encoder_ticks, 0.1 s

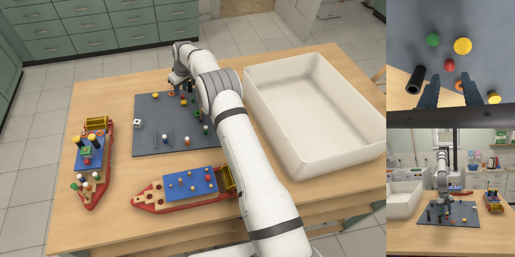R joints -6 70 45 6 55 152, 835 98 57, 17 10 -98, -52 85 0, 33. Torso joints 568. Base. Camera 49 156 796, 60 -8 -79, -18 -98 -5
1982,2847,2557,2117,2672,3772,33,568,0,0,2048

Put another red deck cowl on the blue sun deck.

1983,2863,2556,2118,2657,3769,33,568,0,0,2048
